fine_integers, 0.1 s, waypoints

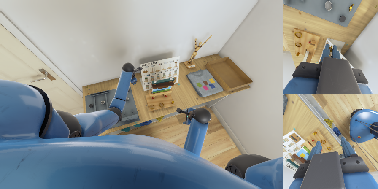R 360 -244 1029, 25 -3 -97, -97 2 -25, 66. L 594 194 1000, 21 -4 -98, 78 61 14, 12. Base. Camera 94 14 1734, 47 10 -88, 21 -98 0
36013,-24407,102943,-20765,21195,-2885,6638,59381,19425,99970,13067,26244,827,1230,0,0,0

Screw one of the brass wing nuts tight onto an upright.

36050,-24475,102910,-20737,21199,-2797,6638,62779,13534,103202,13561,26567,455,0,4,-25,1
